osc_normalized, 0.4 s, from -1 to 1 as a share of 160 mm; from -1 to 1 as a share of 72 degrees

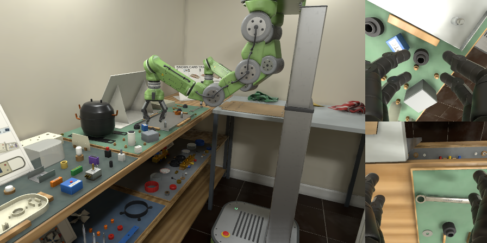R 442 -326 882, 0 0 -100, 0 100 0, 126, tips 18 -74 147, 18 74 147, -18 74 147, -18 -74 147. L 511 261 903, 0 -1 -100, -90 -43 0, 44, tips 18 30 147, 18 -30 147, -18 -30 147, -18 30 147. Base. Camera -93 1272 1248, 39 -87 -29, -91 -42 2

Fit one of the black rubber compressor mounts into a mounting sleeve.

[0.001, 0.002, 0.000, 0.000, 0.000, 0.000, -1.00, 0.000, 0.000, 0.000, 0.000, 0.000, 0.000, 0.000, 0.000, 0.000, 0.000, 0.000, 0.000, -0.036, 0.135, -0.091, 0.001, 0.004, 0.221, 0.31, 0.000, 0.000, 0.000, 0.000, 0.000, 0.000, 0.000, 0.000, 0.000, 0.000, 0.000, 0.000, 0.000, 0.000, 0.000]
